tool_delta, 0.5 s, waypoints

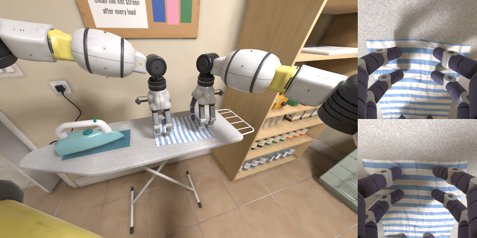R 135 444 607, -1 100 0, 24 0 -97, 66, tips 29 -46 234, 29 46 234, -29 46 234, -29 -46 234. L -99 444 551, 1 100 0, -24 0 97, 65, tips 29 46 235, 29 -45 234, -29 -45 234, -29 45 234. Camera 1355, 0 58 82, 100 0 0

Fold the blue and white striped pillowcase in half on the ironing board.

R500499508501500500501t500499500i500500500m500500500r500500500 L500503509500500501501t500500500i500500500m500500500r500500500
